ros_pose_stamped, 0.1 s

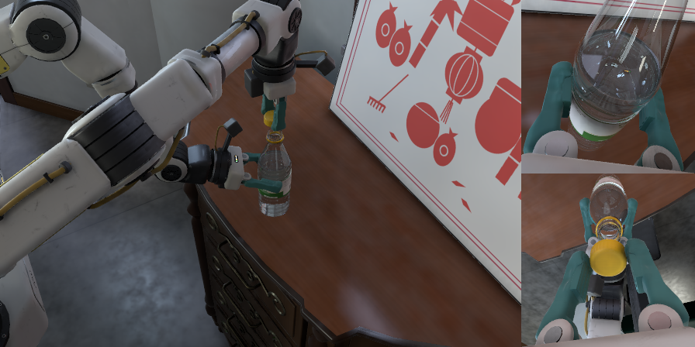R 605 -20 1162, 0 0 -100, -12 -99 0, 30. L 603 -20 1016, 88 -37 -29, -38 -92 0, 57. Camera 254 -621 1780, 32 59 -74, 87 -48 -1
right_pose: {position: {x: 0.6047, y: -0.0200, z: 1.1624}, orientation: {x: 0.998, y: -0.059, z: 0.000, w: 0.001}}
right_gripper: {position: 0.0298}
left_pose: {position: {x: 0.6027, y: -0.0204, z: 1.0163}, orientation: {x: 0.788, y: -0.158, z: 0.583, w: 0.116}}
left_gripper: {position: 0.0571}

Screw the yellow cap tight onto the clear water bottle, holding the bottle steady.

right_pose: {position: {x: 0.6048, y: -0.0205, z: 1.1624}, orientation: {x: 0.998, y: -0.059, z: 0.000, w: 0.001}}
right_gripper: {position: 0.0202}
left_pose: {position: {x: 0.6024, y: -0.0207, z: 1.0162}, orientation: {x: 0.788, y: -0.159, z: 0.583, w: 0.116}}
left_gripper: {position: 0.0521}
